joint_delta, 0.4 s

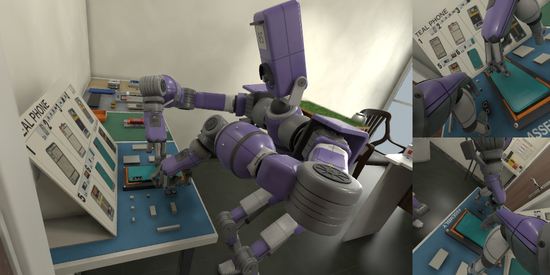R joints 116 31 -65 90 98 -87 -32, 529 -48 64, 0 -15 -99, 0 99 -15, 81, tips 15 -2 124, 24 95 126, 6 95 125, -10 41 66. L joints 133 44 -95 127 57 -83 86, 505 90 29, 2 0 -100, -100 0 -2, 25, tips 16 -19 106, 16 -74 108, 6 -44 75, -10 -40 66. Torso joints 290. Base. Camera 643 568 442, -38 -82 -42, -93 34 17

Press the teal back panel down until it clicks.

R480553490635500531572500t500500500i500500500m500500500r500500500 L501500501500501500499499t500500500i500500500m500500500r500500500 T499
